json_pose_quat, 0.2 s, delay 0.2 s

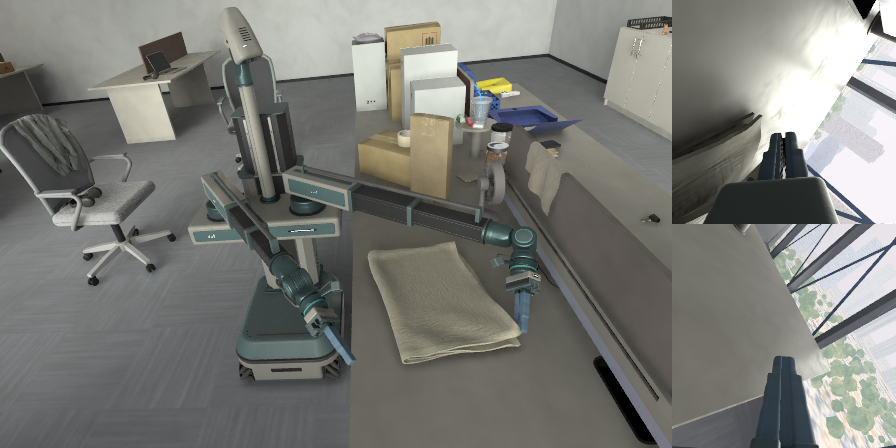R 830 356 102, 78 55 -30, 58 -45 67, 0. L 716 776 57, 84 -24 -49, 54 47 70, 3. Camera 1442 432 848, -84 -9 -53, -5 99 -10
{"right": {"position": [0.830, 0.356, 0.102], "rotation": [0.049, 0.616, 0.520, 0.590], "gripper": 0.000}, "left": {"position": [0.716, 0.776, 0.057], "rotation": [0.481, 0.490, 0.709, 0.162], "gripper": 0.003}}

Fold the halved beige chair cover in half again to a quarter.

{"right": {"rotation": [0.049, 0.616, 0.520, 0.589]}, "left": {"position": [0.715, 0.775, 0.052], "rotation": [0.489, 0.391, 0.774, 0.096], "gripper": 0.001}}
